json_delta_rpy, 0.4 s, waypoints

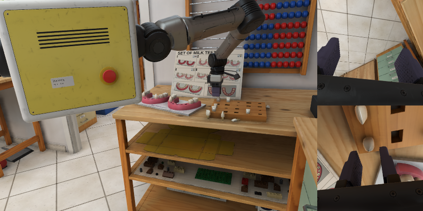R 300 -664 852, 0 0 -100, -73 68 0, 33. L 449 15 1140, 0 0 -100, 0 -100 0, 94. Base. Camera -673 18 1196, 89 -32 -32, -36 -93 -6

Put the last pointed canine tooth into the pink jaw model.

{"right": {"position": {"x": 0.2, "y": -0.6, "z": -30.1}, "rotation": {"roll": -0.2, "pitch": 0.6, "yaw": 0.6}}, "left": {"position": {"x": -0.1, "y": -0.1, "z": -0.1}}}
